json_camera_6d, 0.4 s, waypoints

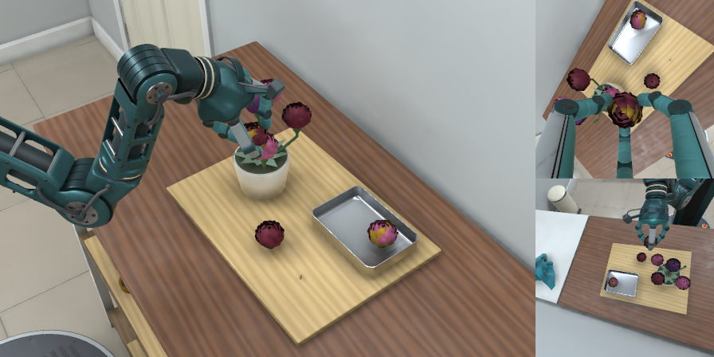R -26 -69 1046, 37 51 78, -67 72 -16, 42, tips 0 -30 152, 25 15 152, -25 15 152. Base. Camera 915, -4 -72 -70
{"arm": {"position": [-0.026, -0.069, 1.046], "rotation": [0.643, 0.467, -0.607, -0.673, 0.723, -0.157], "gripper": 0.042, "thumb": [0.000, -0.030, 0.152], "index": [0.025, 0.015, 0.152], "middle": [-0.025, 0.015, 0.152]}, "base": [0.000, 0.000, 0.000]}

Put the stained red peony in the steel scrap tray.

{"arm": {"position": [0.103, 0.013, 1.108], "rotation": [0.598, 0.524, -0.607, -0.719, 0.684, -0.119], "gripper": 0.027, "thumb": [0.000, -0.012, 0.144], "index": [0.003, 0.002, 0.140], "middle": [-0.002, 0.001, 0.140]}, "base": [0.000, 0.000, 0.000]}
